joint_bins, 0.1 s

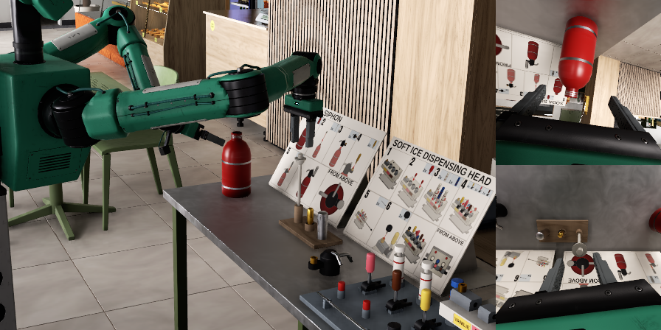R joints 107 47 -104 80 -78 91 -149, 677 -354 1052, -1 0 -100, 0 100 0, 51. L joints 112 6 -123 117 39 -83 127, 591 -21 998, 88 2 -48, -2 100 0, 110. Torso joints 615. Base. Camera -663 -1929 1624, 56 77 -30, 81 -59 1

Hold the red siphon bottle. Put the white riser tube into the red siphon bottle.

128 128 128 128 128 128 128 117 118 119 117 120 111 119 139 255 128 128 128 128
